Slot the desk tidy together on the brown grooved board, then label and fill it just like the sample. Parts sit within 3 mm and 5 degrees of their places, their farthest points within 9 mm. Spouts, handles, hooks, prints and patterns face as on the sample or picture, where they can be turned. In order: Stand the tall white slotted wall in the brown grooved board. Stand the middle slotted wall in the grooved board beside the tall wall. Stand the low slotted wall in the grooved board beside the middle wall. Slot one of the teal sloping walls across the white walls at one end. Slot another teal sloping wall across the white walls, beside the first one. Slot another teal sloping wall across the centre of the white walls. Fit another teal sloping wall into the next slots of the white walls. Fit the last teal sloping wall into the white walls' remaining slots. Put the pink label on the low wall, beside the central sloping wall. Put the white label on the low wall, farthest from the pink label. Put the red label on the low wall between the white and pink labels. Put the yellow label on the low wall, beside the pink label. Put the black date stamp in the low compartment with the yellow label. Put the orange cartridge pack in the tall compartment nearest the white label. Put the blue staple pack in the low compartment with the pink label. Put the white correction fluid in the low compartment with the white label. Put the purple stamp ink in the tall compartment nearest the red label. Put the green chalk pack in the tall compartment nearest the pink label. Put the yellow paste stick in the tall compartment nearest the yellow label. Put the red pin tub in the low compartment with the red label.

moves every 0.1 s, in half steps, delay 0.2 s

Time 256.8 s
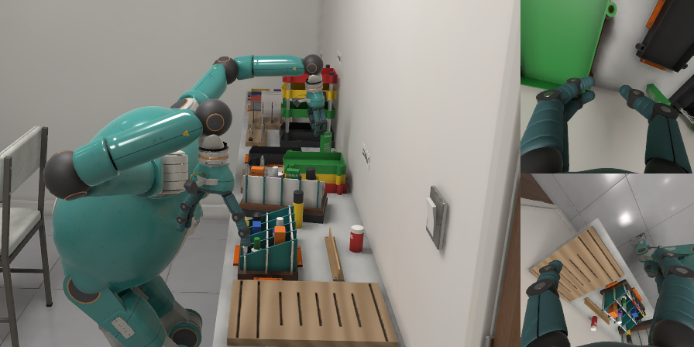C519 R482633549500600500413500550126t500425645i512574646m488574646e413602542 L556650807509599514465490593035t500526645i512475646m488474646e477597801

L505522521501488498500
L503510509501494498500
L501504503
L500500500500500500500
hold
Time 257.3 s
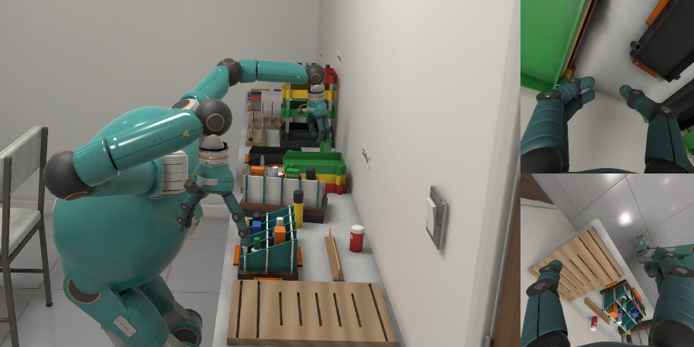C519 R482633549500600500413500550126t500425645i512574646m488574646e413602542 L558657814509598517452489587035t500526645i512475646m488474646e478598801

hold
hold
B500504500
B500510500
B500517500
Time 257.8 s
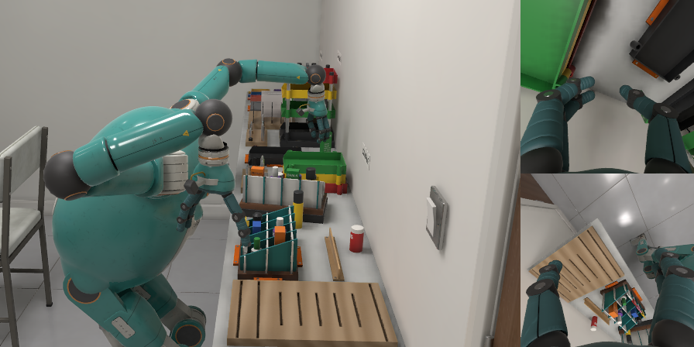C519 R482633549500600500413500550126t500425645i512574646m488574646e413602542 L558657814509598517452489587035t500526645i512475646m488474646e478598800

B500523500
B500528500
B500531500
B501533501
B501534501
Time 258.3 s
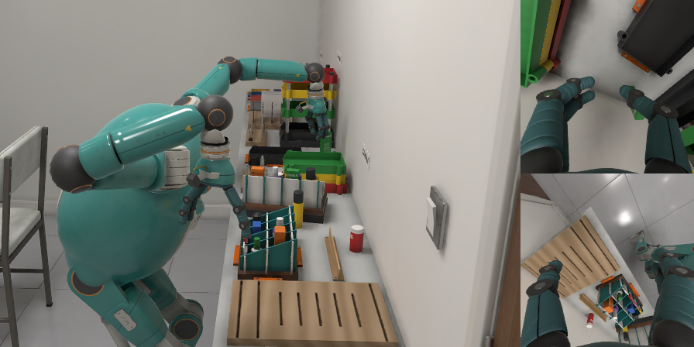C519 R482633562500600500413500550126t500425645i512574646m488574646e413602556 L558657827509598517452489587035t500526645i512475646m488474646e478598814

B500532500
B500530500
B500526500
B500521500
B500514500
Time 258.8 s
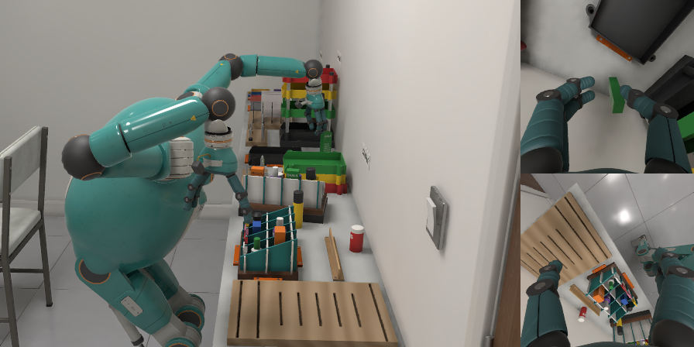C519 R483633578500600500413500550126t500425645i512574646m488574646e414602570 L558657843509598517452489587035t500526645i512475646m488474646e479598828

B500507500
hold
hold
hold
hold
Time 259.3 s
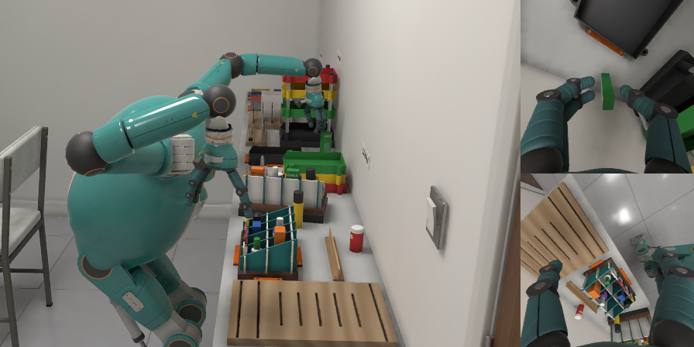C519 R483633583500600500413500550126t500425645i512574646m488574646e414602577 L558657848509598517452489587035t500526645i512475646m488474646e479598835

hold
L508498506
L518494512
L533488522
L543486529
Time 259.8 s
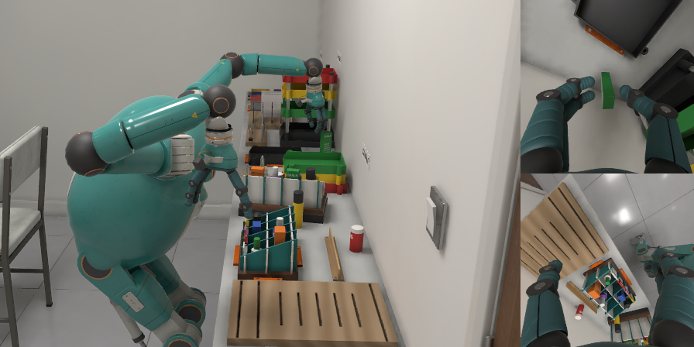C519 R483633583500600500413500550126t500425645i512574646m488574646e414602577 L560656849509598517452489587035t500526645i512475646m488474646e479598835

L545494533
L543504529499500502500
L527514518
L508518506
L499512502
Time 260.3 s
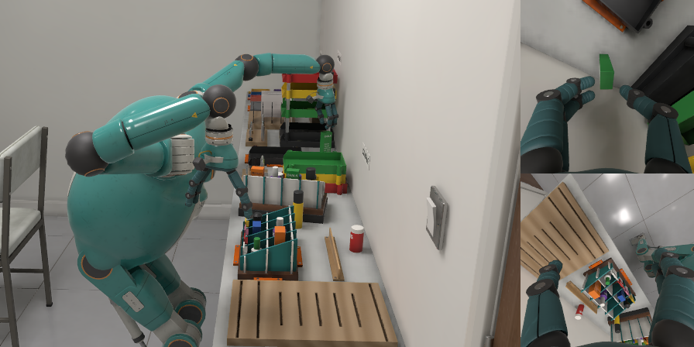C519 R483633583500600500413500550126t500425645i512574646m488574646e414602577 L571656856507598516452490587035t500526645i512475646m488474646e494599827

hold
hold
hold
L501510503500502500500
L501518503
L499524502501502498500
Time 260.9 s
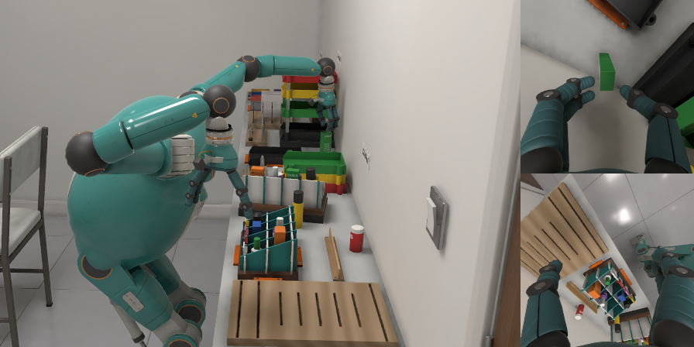C519 R483633583500600500413500550126t500425645i512574646m488574646e414602577 L571658857508598516452490587035t500526645i512475646m488474646e494599827

L500526500
L499526502
L500522500
L500512500
L500504500
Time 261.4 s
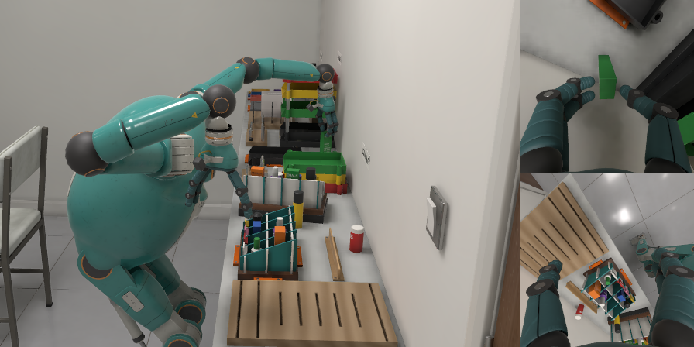C519 R483633583500600500413500550126t500425645i512574646m488574646e414602577 L571664857509598517453489588035t500526645i512475646m488474646e493601828

hold
Lt500497500i500504500m500504500
Lt500496500i500505500
Lt500496500m500504500
Lt500496500i500505500m500504500
Lt500496500i500505500m500504500
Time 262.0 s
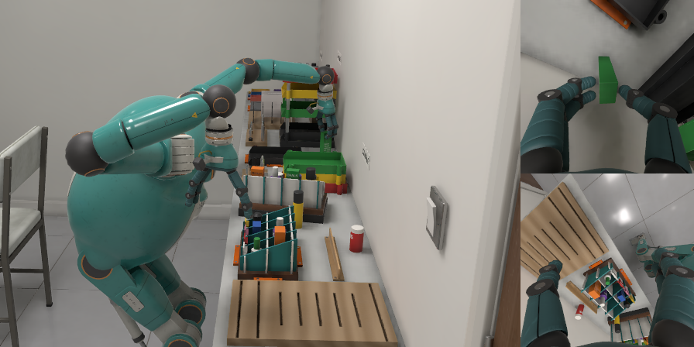C519 R483633583500600500413500550126t500425645i512574646m488574646e414602577 L571665857509598517453489588029t500524645i512478646m488477646e493602829

Lt500496500i500505500m500504500
Lt500496500i500505500m500504500
Lt500501500i500499500m500505500
Lt500497499i500502499m500501499
Lt500493498i500505498m500504499
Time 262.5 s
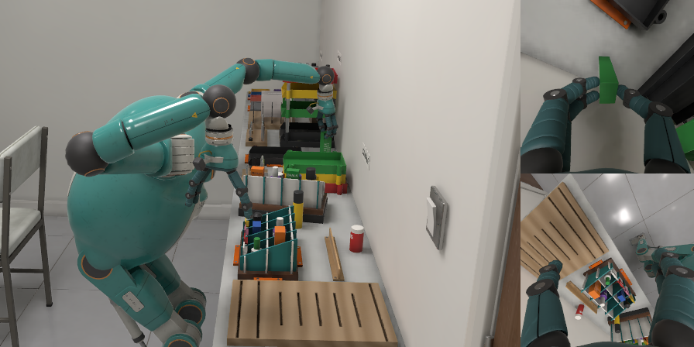C519 R483633583500600500413500550126t500425645i512574646m488574646e414602577 L571665857509598517453489588021t500520646i512482647m488481647e493602829

Lt500489496i500508497m500505498
Lm500506498
L500498500i500509498m500507498
L500492500t500491497
L500486500m500508497
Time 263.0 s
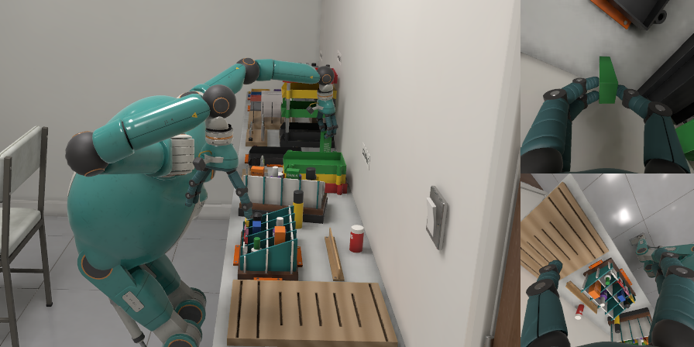C519 R483633583500600500413500550126t500425645i512574646m488574646e414602577 L571665857509598517453489588020t500519645i512482646m488482647e493602829

L500484500i500509497
L500484500
L500490500
hold
hold
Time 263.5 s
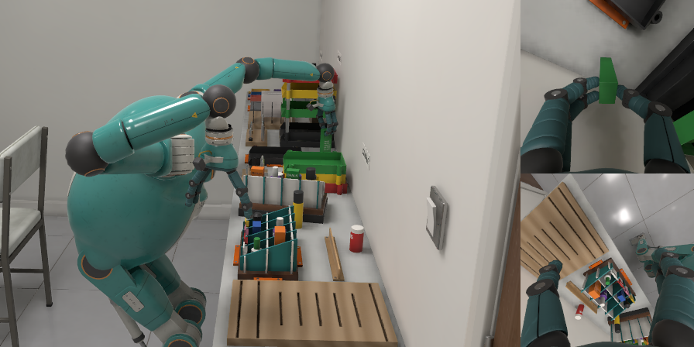C519 R483633583500600500413500550126t500425645i512574646m488574646e414602577 L571662857509598516453489588019t500519645i512483647m488482646e493601828

L499488497500502500500
L498474489500504500500
L492460473500510500500
L490450454500516500500
L485436439500520500500
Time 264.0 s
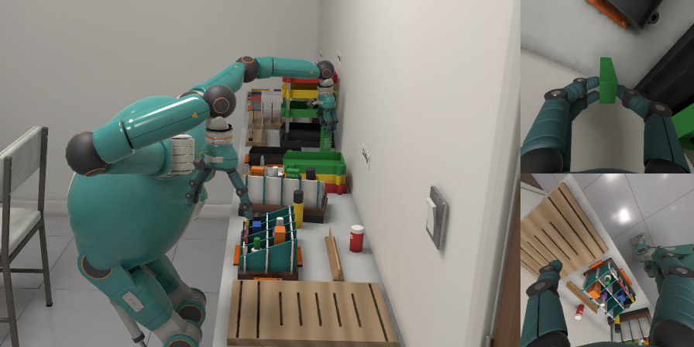C519 R483633583500600500413500550126t500425645i512574646m488574646e414602577 L570658855509598516455489589019t500519645i512483647m488482646e491599829

L484428431500524500500e473470504
L481424427500526500500
L481424427499526502500
L481426427499526502500
L482426426500526500500
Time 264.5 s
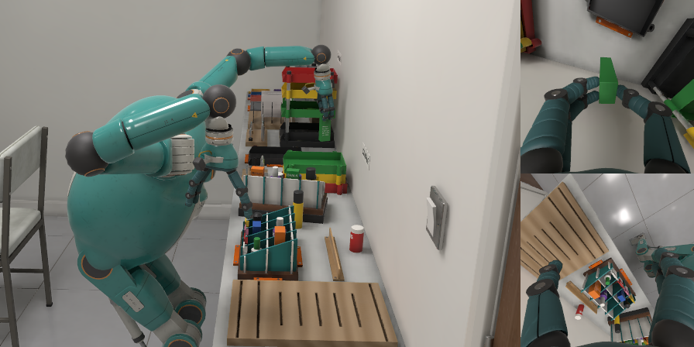C519 R483633583500600500413500550126t500425645i512574646m488574646e414602577 L566640838513598514475489596019t500519645i512483647m488482646e484592830

L481430420500528500500
L479440416499528502500
L478460408499528502500
L476478402500528500500
L475490397500526500500
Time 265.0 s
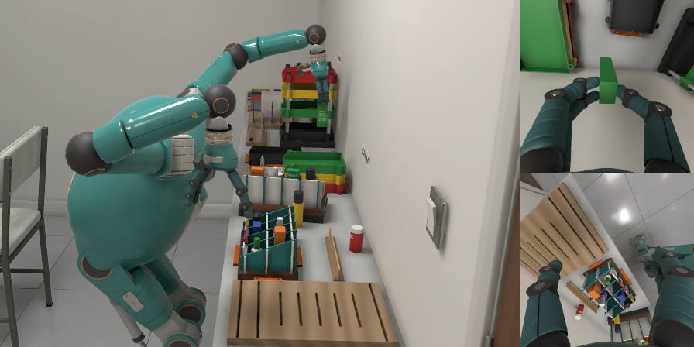C519 R483633583500600500413500550126t500425645i512574646m488574646e414602577 L561622816516598510501490599019t500519645i512483647m488482646e483588829

L475496397499526502500
L475500397499526502500
L474500396499526502500
L474500396497526501500
L475500397497526501500
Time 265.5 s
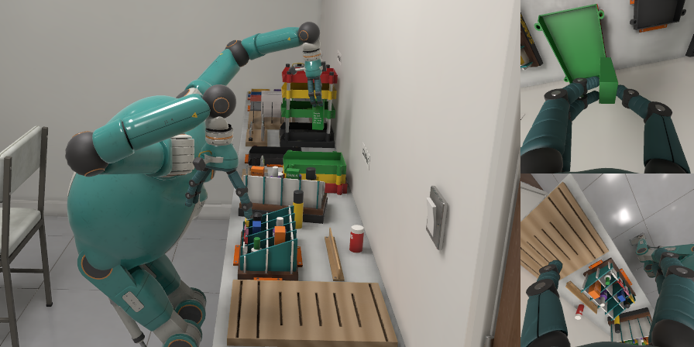C519 R483633583500600500413500550126t500425645i512574646m488574646e414602577 L555620791518598507524489597019t500519645i512483647m488482646e485585826

L474500398499526502500e524474468
L475500397500526500500
L475500397500526500500
L474500396499526502500e542488456
L474500398497526501500e542490451
